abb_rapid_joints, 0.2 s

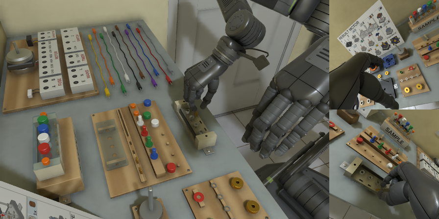R joints 126 61 -116 130 -119 73 -96, 469 -244 51, 0 0 -100, 98 -18 0, 2, tips 15 35 124, 16 59 125, 6 44 74, -10 40 66, -21 39 59. L joints 115 17 -70 93 -111 103 -110, 531 11 240, 0 0 -100, -100 0 0, 96, tips 15 12 123, 21 -106 124, 4 -106 125, -13 -107 122, -28 -104 102. Torso joints 176. Camera 825 158 517, -39 -63 -67, -86 51 2
T_ROB_R: MoveAbsJ [126.3,61.4,-115.7,130.1,-119.4,73.5,-95.8], vmax, fine, tool0;
T_ROB_R: g_MoveTo 1.8;
T_ROB_R: Set_thumb [15.0,34.7,124.5];
T_ROB_R: Set_index [15.9,59.4,125.1];
T_ROB_R: Set_middle [6.3,43.5,74.0];
T_ROB_R: Set_ring [-9.7,40.2,66.1];
T_ROB_R: Set_little [-21.5,38.6,59.1];
T_ROB_L: MoveAbsJ [115.0,16.8,-70.4,92.7,-110.9,103.1,-110.1], vmax, fine, tool0;
T_ROB_L: g_MoveTo 96.0;
T_ROB_L: Set_thumb [15.0,12.0,123.1];
T_ROB_L: Set_index [21.1,-105.6,124.2];
T_ROB_L: Set_middle [3.9,-106.2,125.3];
T_ROB_L: Set_ring [-12.6,-106.9,121.5];
T_ROB_L: Set_little [-28.2,-104.4,102.2];
Set_torso [175.9];

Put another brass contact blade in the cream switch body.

T_ROB_R: MoveAbsJ [126.8,55.5,-115.9,122.7,-117.7,72.1,-95.8], vmax, fine, tool0;
T_ROB_R: g_MoveTo 1.3;
T_ROB_R: Set_thumb [15.1,34.2,124.3];
T_ROB_R: Set_index [15.9,59.1,125.3];
T_ROB_R: Set_middle [6.3,43.4,74.0];
T_ROB_R: Set_ring [-9.7,40.2,65.9];
T_ROB_R: Set_little [-21.3,38.7,59.2];
T_ROB_L: MoveAbsJ [115.0,16.8,-70.5,92.7,-110.9,103.0,-110.2], vmax, fine, tool0;
